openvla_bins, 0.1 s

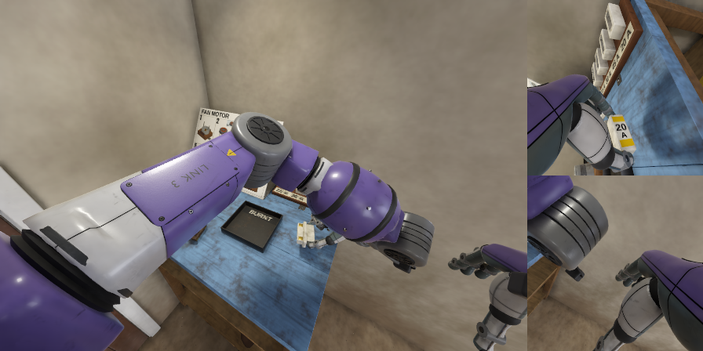R 312 186 265, 0 82 57, 52 -48 70, 96, tips 15 -12 123, 21 106 124, 4 106 125, -13 107 122. L 133 159 484, -68 53 51, -17 56 -81, 33, tips 16 -13 125, 14 -77 125, 6 -44 67, -10 -41 59. Base. Head 31 35. Camera 1286, 0 -82 -57

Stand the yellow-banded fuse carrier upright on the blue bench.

128 128 128 128 128 128 255 128 128 128 128 128 128 128 128 128 128 128 128 128 127 129 126 137 116 48 128 128 128 128 128 128 128 128 127 128 128 128 128 128 128 128 128
